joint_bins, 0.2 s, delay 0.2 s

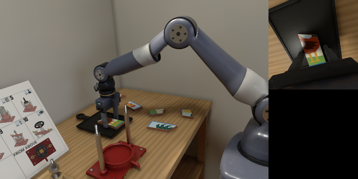R joints -13 55 55 0 70 11, 630 135 32, 0 0 -100, 4 -100 0, 64. Torso joints 471. Base. Camera 56 717 476, 56 -75 -35, -82 -57 -8

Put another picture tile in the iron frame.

132 108 150 127 125 137 148 128 128 128 128
